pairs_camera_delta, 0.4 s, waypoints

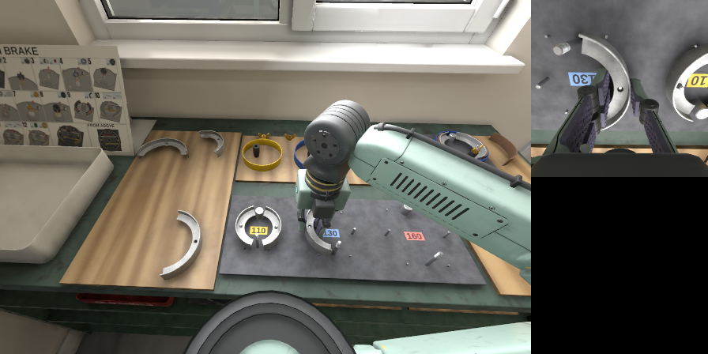R 99 103 498, 0 67 74, -100 -2 2, 24. Base. Camera 490, 0 -67 -74

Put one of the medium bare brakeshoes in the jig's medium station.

position x=+0 y=+7 z=+7 grip=-24 | base forward=+0 left=+0 turn_left=+0.0
